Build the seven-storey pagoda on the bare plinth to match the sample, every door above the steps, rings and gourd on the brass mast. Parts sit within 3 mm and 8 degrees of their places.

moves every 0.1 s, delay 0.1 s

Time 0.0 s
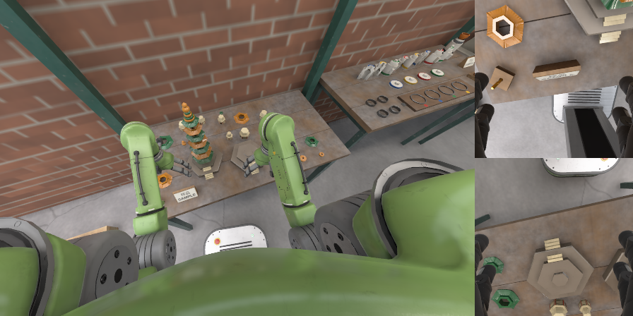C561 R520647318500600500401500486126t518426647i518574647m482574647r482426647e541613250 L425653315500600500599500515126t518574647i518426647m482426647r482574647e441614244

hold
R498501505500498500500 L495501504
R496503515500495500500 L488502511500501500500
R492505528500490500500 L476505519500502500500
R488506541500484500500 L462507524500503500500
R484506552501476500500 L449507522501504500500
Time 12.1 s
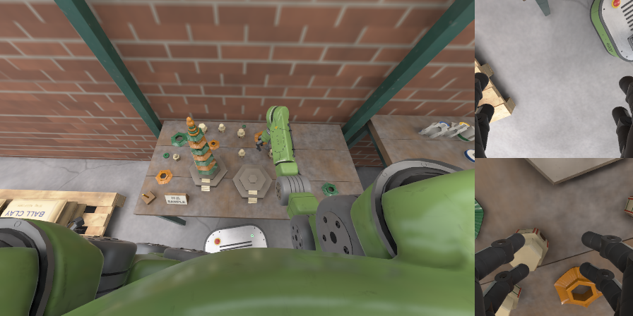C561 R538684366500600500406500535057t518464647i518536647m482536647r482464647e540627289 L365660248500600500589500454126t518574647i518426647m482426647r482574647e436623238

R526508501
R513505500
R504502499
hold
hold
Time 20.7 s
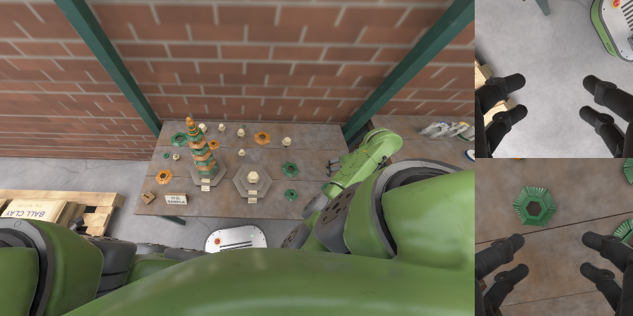C561 R612669319499600501403499525057t518463646i518536647m482536646r482464647e558624269 L364660248500600500589500454057t518536646i518463646m482463646r482537646e436623238

hold
hold
hold
hold
hold
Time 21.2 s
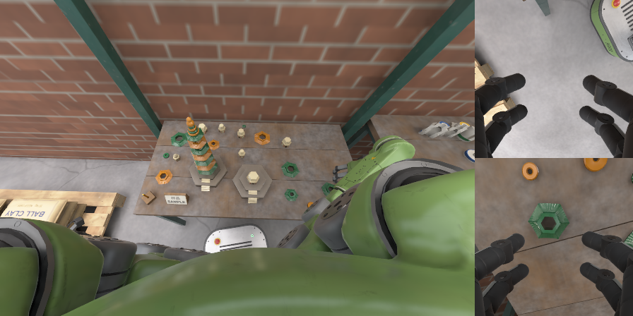C561 R615668314500600500404500529057t518463646i518536647m482536646r482464647e558624266 L365660248500600500589500454057t518536646i518463646m482463646r482537646e436623238

hold
L499501500
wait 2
L500500500
hold
R503497485500503500500
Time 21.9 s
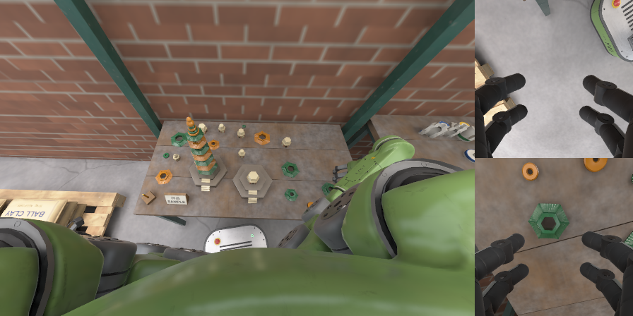C561 R615668314500600500404500529057t518463646i518536647m482536646r482464647e558624266 L364660248500600500589500454057t518536646i518463646m482463646r482537646e436623238

R508492460500508500500
R506487444500510500500
R498484443500510500500
R492485453499508500500
R490488467499505501500
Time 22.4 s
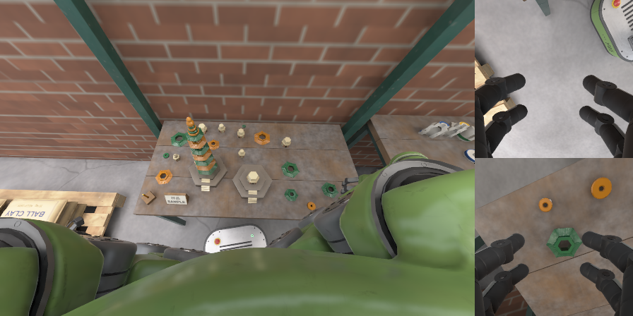C561 R616663294501600501409500541057t518463646i518536647m482536646r482464647e552623258 L364660248500600500589500454057t518536646i518463646m482463646r482537646e436623239

R492492481499503501500e487487492 L496501504500501500500e500501500
R496497492 L489503511500503500500
L482504522500505500500
L477504535500509500500
L479502548500513500500
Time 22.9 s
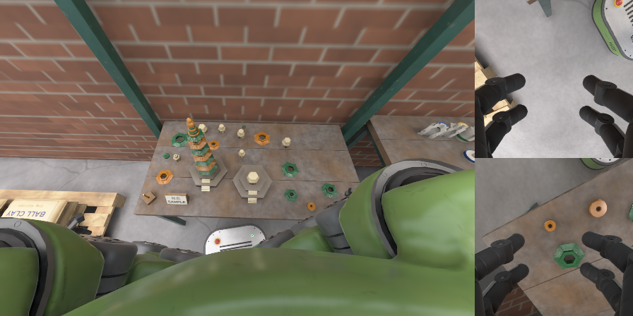C561 R613660284500600500411500546057t518463646i518536647m482536646r482464647e546619254 L360662253500600500587500450057t518536646i518463646m482463646r482537646e431624240

L486501558500516500500
L498499563501519501500
L511499564501522501500
L521500563501524501500
L527501561501526500500
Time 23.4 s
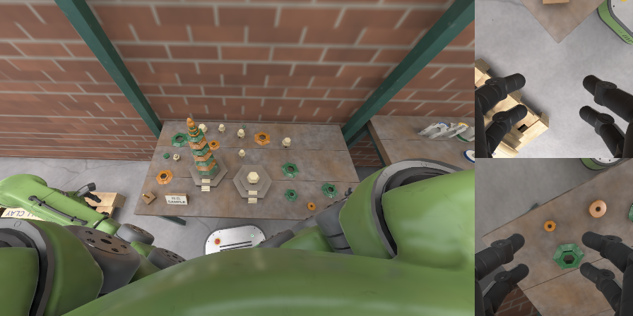C561 R613660284500600500411500546057t518463646i518536647m482536646r482464647e546619254 L356662283500600499567499426057t518536646i518463646m482463646r482537646e421622249

L531503558501528500500
L535506556501529500500
L537508555501530500500
L539510553501530499500
L540513552502530499500
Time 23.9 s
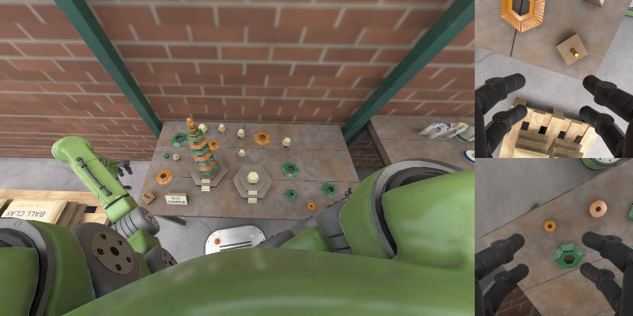C561 R613660284500600500411500546057t518463646i518536647m482536646r482464647e546619254 L372665314499600499521499402057t518536646i518463646m482463646r482537646e422622260

L539516551501530500500
L538520551501529500500
Re500501500 L538522550501528499500e507499527
L536524547502525499500
L532525544502521500500
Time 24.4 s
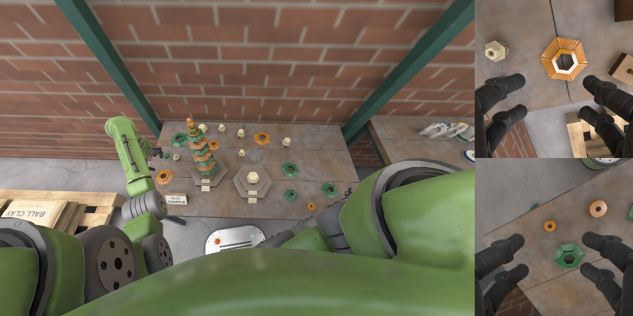C561 R613660284500600500411500546057t518463646i518536647m482536646r482464647e546619254 L393674342500600499468499405057t518536646i518463646m482463646r482537646e425623274

L525524537502517500500
L517519527501511500500
L510513516501506500500
L504506506
hold
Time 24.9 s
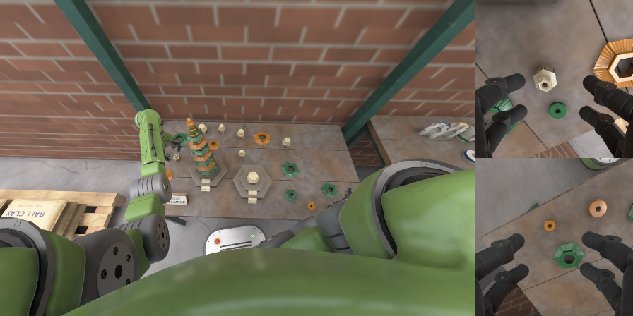C561 R613660284500600500411500546057t518463646i518536647m482536646r482464647e546619254 L405684359500600499444499417057t518536646i518463646m482463646r482537646e428621287

hold
L500500499501500500500
hold
R500501498
hold
